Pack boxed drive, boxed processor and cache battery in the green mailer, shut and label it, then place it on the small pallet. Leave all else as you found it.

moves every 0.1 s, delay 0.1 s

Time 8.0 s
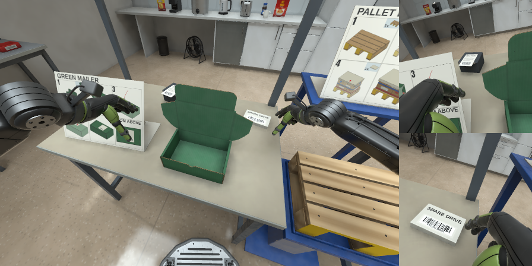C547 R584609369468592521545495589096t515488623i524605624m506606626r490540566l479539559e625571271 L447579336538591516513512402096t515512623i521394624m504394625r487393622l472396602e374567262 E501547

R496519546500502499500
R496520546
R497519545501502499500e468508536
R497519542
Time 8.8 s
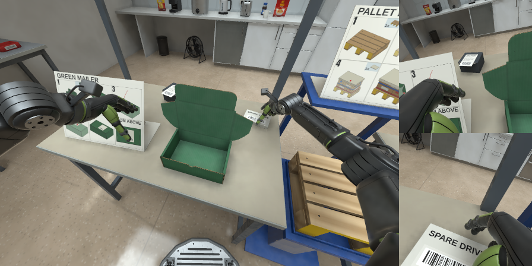C547 R579627402469593522549496587096t515488623i524606624m506606626r490540566l479539559e600580296 L447579335538591516513512402096t515512623i521394624m504394625r487393622l472396602e374567262 E501547

R496514502
hold
hold
hold
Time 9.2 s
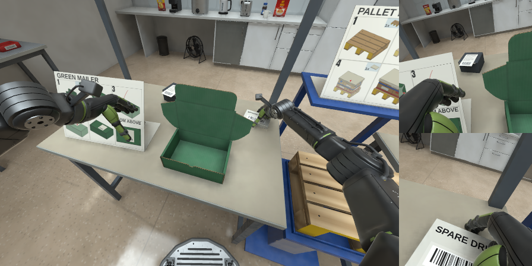C547 R578632404470593523549495587096t515488623i524606624m506606626r490540566l479539559e598582296 L447579335538591516513512402096t515512623i521394624m504394625r487393622l472396602e374567262 E501547

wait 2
Rt500505501i500491501m500496499
hold
Rt500507501i500493501m500495500
Rt500507501i500500501m500494501
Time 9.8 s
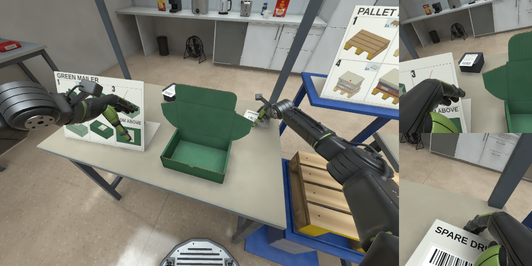C547 R578632404470593522549495587093t515492624i524598625m506601625r490540566l479539559e598582296 L447579335538591516513512402096t515512623i521394624m504394625r487393622l472396602e374567262 E501547

Rt500507500i500501500m500494500
Rt499504500m500495500
Rt499505501i500499500m500499500
Rt500516502i499494501m500494500r500501498l500501499
Rt500526502i499489502m500489500r500500497l501500497
Rt501530501i499487502m500487500r500500497l501501497
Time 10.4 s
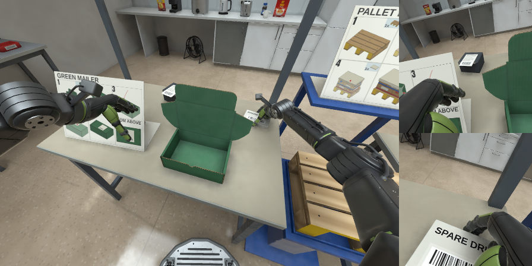C547 R578632404469593522549495587087t516496624i523597626m506597625r490540565l478539558e598582297 L447579335538591516513512402096t515512623i521394624m504394625r487393622l472396602e374567262 E501547

Rt500530500i500487501m500485499r500500497
Rr500500497l501500498
Rr500500497l500500498
Rr500500497l500500498
hold
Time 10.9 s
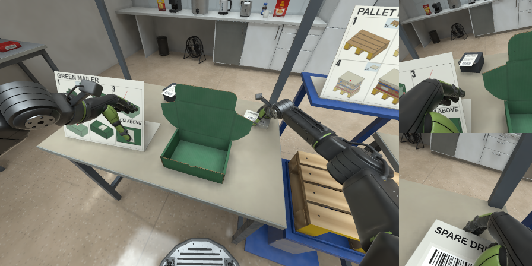C547 R578632404469593522549496587085t516497624i524596626m506596625r490540560l479540554e598582297 L447579336538591516513512402096t515512623i521394624m504394625r487393622l472396602e374567262 E501547

R500491500r500501498l500501498
R500475500
R499460499
R497455495t502529500r500501498l500501499e511483499
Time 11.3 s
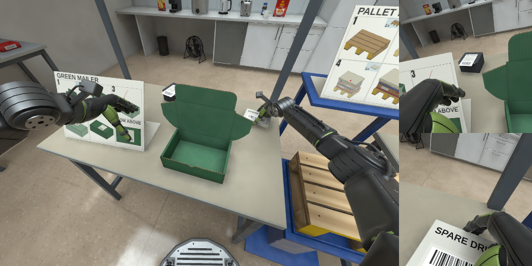C547 R578626403470593522549495587085t515497624i524596625m506597625r490541558l478541552e600578296 L447579335538591516513511402096t515512623i521394624m504394625r487393622l472396602e374567261 E501547

R491457488e514483495
R483461479500499501500e516487492
R477466472500498501500r499502499l500500499e516491490
R473469468500497501500
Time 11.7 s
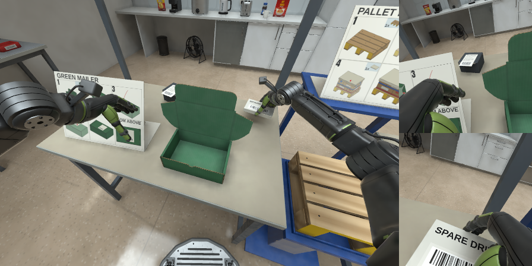C547 R572609397469592523548495587085t515497624i524597625m506597625r490542556l478542551e608573293 L447579335538591516513512402096t515512623i521394624m504394625r487393622l472396602e374567261 E501547

R470471465
R469473464499497500500
R469473464499497500500
R469472464500497501500
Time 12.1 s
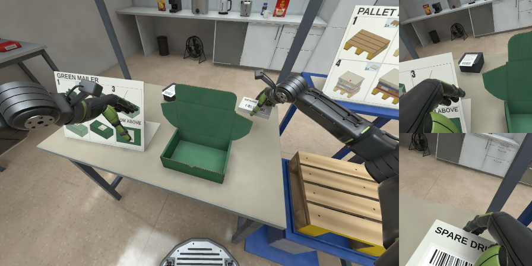C547 R560597381469593521545495589085t515497624i524597625m506597625r489543556l478542551e612570290 L447579335538591516513512402096t515512623i521394624m504394625r487393622l472396602e374567262 E501547

R469473463500497501500e503490500
R469473463499497501500
R469474463499497501500
R469474463499497500500
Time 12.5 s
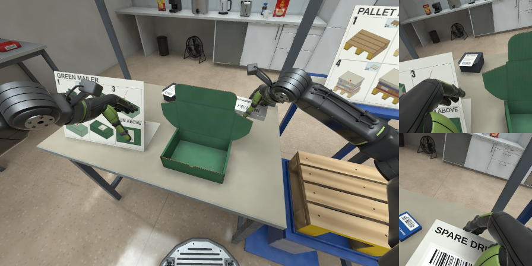C547 R547586365468592520542495591085t515497624i524597625m506597625r489543556l478542551e612566291 L447579335538591516513512402096t515512623i521394624m504394625r487393622l472396602e374567262 E501547

R468475463499497500500
R467476462500497501500
R465482461500497501500e485490515
R464490462499497500500e479491518
